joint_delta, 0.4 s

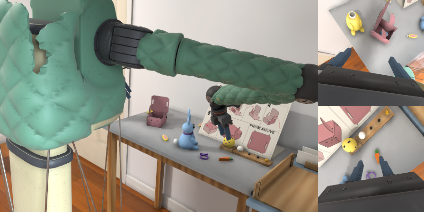R joints 80 65 -109 128 -134 74 104, 611 -337 120, 31 -18 -93, -50 -86 -1, 46. L joints 34 74 -55 126 -114 47 3, 631 320 162, 40 -42 -82, -73 -69 0, 110. Torso joints 781. Camera -674 -981 707, 73 60 -32, 65 -76 6

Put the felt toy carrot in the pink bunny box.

R480509484497472489530500 L499499499498499499499500 T502
